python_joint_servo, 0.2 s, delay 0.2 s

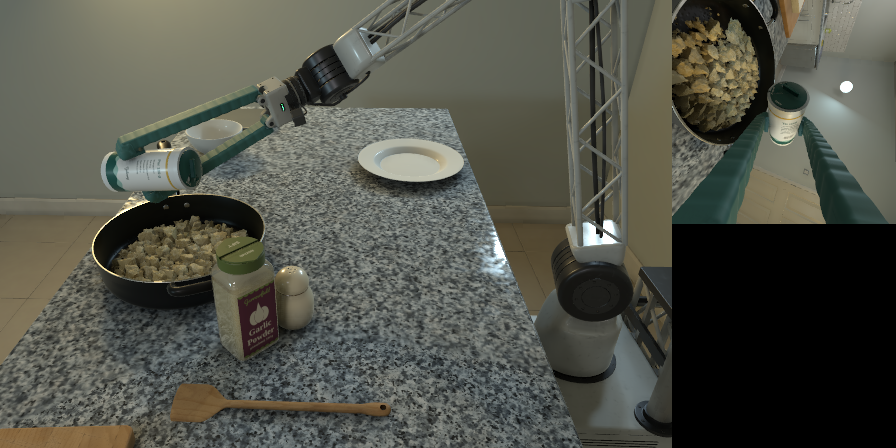R joints 10 8 120 110 39 -44, 974 90 169, 83 46 -31, 23 22 95, 75. Torso joints 172. Camera 577 1019 608, 4 -86 -51, -100 -4 0
arm.servo_j([0.170, 0.144, 2.094, 1.921, 0.684, -0.763])
arm.gripper.move(0.075)
torso.move(0.172)

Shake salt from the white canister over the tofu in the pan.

arm.servo_j([0.154, 0.164, 2.094, 2.017, 0.717, -1.137])
arm.gripper.move(0.060)
